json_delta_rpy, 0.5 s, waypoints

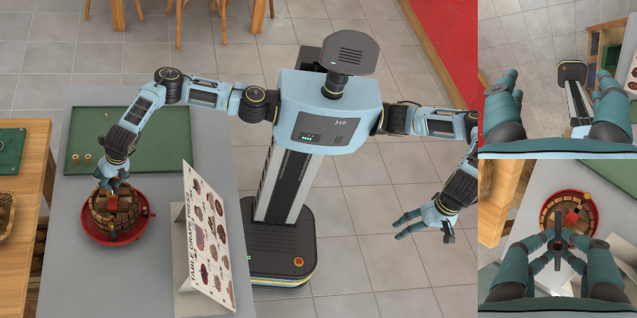R 324 -651 261, -3 -24 -97, -64 75 -17, 5, tips 19 -9 130, 19 12 130, -19 12 131, -19 -10 130. L 493 229 411, 0 0 -100, 0 -100 0, 112, tips 19 66 131, 19 -66 131, -19 -66 131, -19 66 131. Base. Camera 1107 -360 1453, -61 7 -79, -4 99 11

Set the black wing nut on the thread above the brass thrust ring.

{"right": {"position": {"x": -3.5, "y": -1.0, "z": 1.0}, "rotation": {"roll": 0.1, "pitch": -0.2, "yaw": 0.0}, "grip": 0.00, "thumb": {"thumb_x": -0.9, "thumb_y": 11.7, "thumb_z": -5.0}, "index": {"index_x": 0.0, "index_y": -17.9, "index_z": -9.0}, "middle": {"middle_x": 0.0, "middle_y": -17.8, "middle_z": -8.0}, "ring": {"ring_x": 0.0, "ring_y": 15.9, "ring_z": -7.9}}, "left": {"position": {"x": -4.0, "y": -1.2, "z": 1.7}, "rotation": {"roll": 0.0, "pitch": -0.3, "yaw": 0.0}}}
